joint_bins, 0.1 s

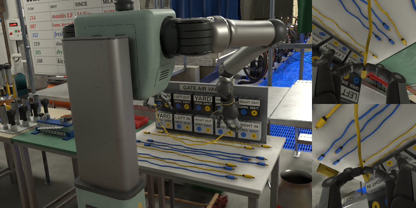R joints 90 33 -124 99 -52 -23 99, 563 -204 122, 31 -6 -95, 55 82 13, 0, tips 0 -13 129, 23 79 144, 0 5 133, -23 77 146. L joints 81 42 -97 104 -72 -27 95, 567 211 191, 32 6 -95, -56 82 -14, 1, tips 0 12 129, 23 -76 146, 0 -7 131, -23 -77 146. Torso joints 861. Base. Camera -842 -633 668, 83 49 -27, 50 -87 -6

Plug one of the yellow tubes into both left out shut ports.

131 128 126 129 135 132 113 0 128 128 128 128 128 128 128 128 128 128 128 128 129 126 129 129 131 131 116 0 128 128 128 128 128 128 128 128 128 128 128 128 127 128 128 128
